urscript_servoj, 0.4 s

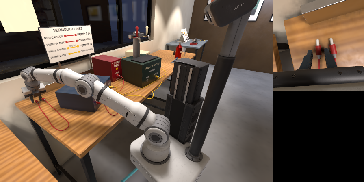R joints 58 57 37 -7 63 28, 472 -706 27, 12 -40 -91, -99 -12 -8, 30. Torso joints 310. Base. Camera 443 285 507, -57 -66 -49, -76 65 0
servoj([1.0123, 0.9941, 0.6430, -0.1271, 1.0912, 0.4917])
rq_move(184)
set_torso([0.310])
set_base([0.000, 0.000, 0.0000])

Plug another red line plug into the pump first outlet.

servoj([1.0137, 1.0120, 0.6300, -0.1267, 1.0859, 0.4913])
